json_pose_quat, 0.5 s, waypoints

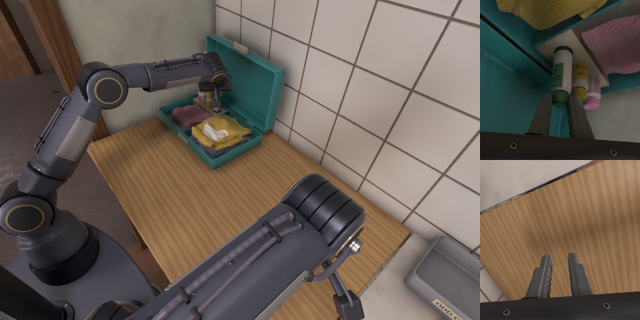R 365 -362 211, 26 3 -97, -90 38 -23, 20. L 729 266 121, 45 45 -77, -72 70 -1, 18. Base. Camera 125 -417 670, 52 48 -71, 70 -72 3
{"right": {"position": [0.365, -0.362, 0.211], "rotation": [0.117, -0.554, 0.822, -0.059], "gripper": 0.020}, "left": {"position": [0.729, 0.266, 0.121], "rotation": [0.316, -0.368, 0.865, 0.128], "gripper": 0.018}, "base": [0.000, 0.000, 0.000]}

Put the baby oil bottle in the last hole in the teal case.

{"left": {"position": [0.728, 0.265, 0.112], "gripper": 0.015}}
